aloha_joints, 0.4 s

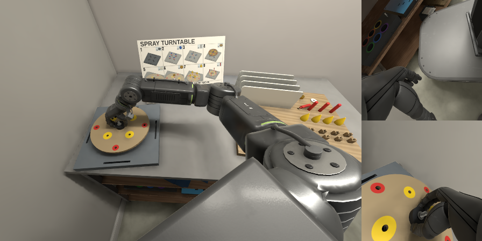R joints 64 29 -71 91 68 -58 -1, 550 -14 898, 1 0 -100, 53 85 1, 29, tips 13 18 104, 19 60 105, 5 60 105, -9 36 47, -18 35 43. L joints 13 35 -106 62 -12 -19 64, 110 258 432, -30 35 -89, -57 68 46, 81, tips 13 10 103, 18 -89 104, 3 -90 105, -11 -90 102, -24 -88 86. Torso joints 712. Base. Head -32 52. Camera 117 -40 1375, 52 -33 -79, -53 -85 0
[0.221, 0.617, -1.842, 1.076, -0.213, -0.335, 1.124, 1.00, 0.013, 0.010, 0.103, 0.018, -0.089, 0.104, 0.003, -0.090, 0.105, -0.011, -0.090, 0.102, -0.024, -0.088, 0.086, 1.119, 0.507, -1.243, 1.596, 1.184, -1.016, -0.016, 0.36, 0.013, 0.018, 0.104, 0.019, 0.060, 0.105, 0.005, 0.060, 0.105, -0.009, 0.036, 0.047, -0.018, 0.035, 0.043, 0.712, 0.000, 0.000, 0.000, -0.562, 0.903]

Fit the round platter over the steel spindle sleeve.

[0.221, 0.617, -1.842, 1.076, -0.213, -0.335, 1.124, 1.00, 0.013, 0.010, 0.103, 0.018, -0.089, 0.104, 0.003, -0.090, 0.105, -0.011, -0.090, 0.102, -0.024, -0.088, 0.086, 1.117, 0.507, -1.243, 1.597, 1.183, -1.014, -0.015, 0.39, 0.013, 0.017, 0.104, 0.019, 0.061, 0.105, 0.005, 0.061, 0.105, -0.009, 0.036, 0.047, -0.018, 0.035, 0.043, 0.712, 0.000, 0.000, 0.000, -0.561, 0.903]
